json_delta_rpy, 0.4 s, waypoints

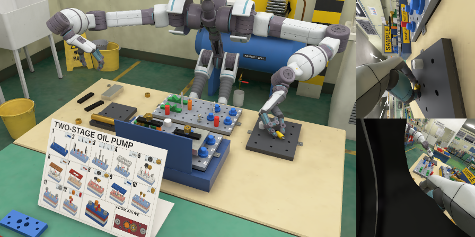R 670 -461 155, -15 0 -99, 4 100 0, 74, tips 22 11 154, 34 105 155, 9 105 155. L 779 496 40, 58 53 -62, -68 73 0, 5, tips 21 -40 154, 24 -76 155, 9 -54 93. Base. Camera 2013 506 877, -78 -29 -55, -35 94 -1

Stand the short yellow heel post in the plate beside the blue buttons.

{"right": {"position": {"x": 0.2, "y": -0.2, "z": 0.0}, "thumb": {"thumb_x": 0.0, "thumb_y": -0.5, "thumb_z": 0.0}, "index": {"index_x": 0.0, "index_y": 0.5, "index_z": 0.0}, "middle": {"middle_x": 0.0, "middle_y": 0.2, "middle_z": 0.0}}, "left": {"position": {"x": 0.2, "y": 0.3, "z": 1.8}, "grip": 0.00, "thumb": {"thumb_x": 1.1, "thumb_y": -13.1, "thumb_z": -4.2}, "index": {"index_x": 2.2, "index_y": 13.3, "index_z": -4.4}, "middle": {"middle_x": 0.0, "middle_y": 0.4, "middle_z": -6.3}}, "base": {"forward": 0.1, "left": 0.2, "turn_left": 0.0}}
